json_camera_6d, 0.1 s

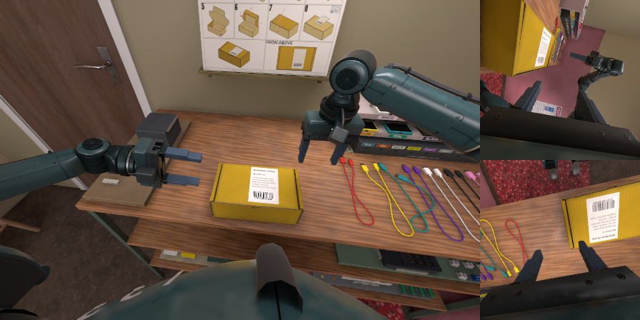R 195 -4 479, 0 70 71, -100 -6 6, 70. L -102 23 438, 98 15 14, 21 -71 -67, 70. Base. Head 8 45. Camera 518, 0 -71 -71
{"right": {"position": [0.195, -0.004, 0.479], "rotation": [-0.089, 0.708, -0.701, -0.996, -0.063, 0.063], "gripper": 0.070}, "left": {"position": [-0.102, 0.023, 0.438], "rotation": [0.007, -0.686, 0.728, 0.206, -0.711, -0.672], "gripper": 0.070}, "base": [0.000, 0.000, 0.000], "head": [0.141, 0.786]}

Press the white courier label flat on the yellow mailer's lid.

{"done": true}
